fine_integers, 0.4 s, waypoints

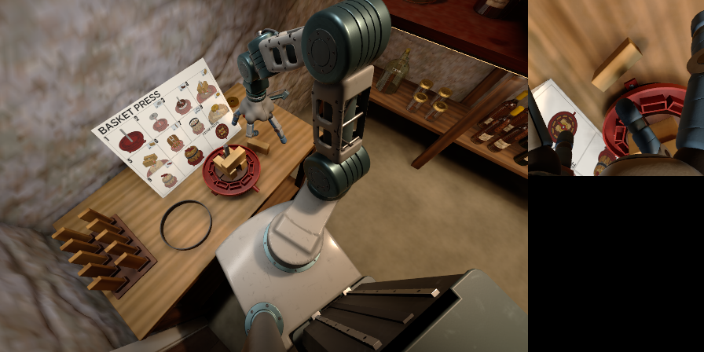R 449 -121 119, 0 0 -100, -55 84 0, 114, tips 0 -120 141, 103 0 154, 0 12 148, -96 0 156. Base. Camera -5 129 738, 40 -25 -88, -52 -85 0
44875,-12111,11922,-9010,30091,-1,11376,0,-12028,14057,10254,0,15374,0,1249,14788,-9553,0,15618,0,0,0

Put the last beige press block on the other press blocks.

44877,-12113,10915,-9010,30091,0,10144,0,-12565,13616,9450,0,15711,0,-698,13256,-8411,0,15891,0,0,-1
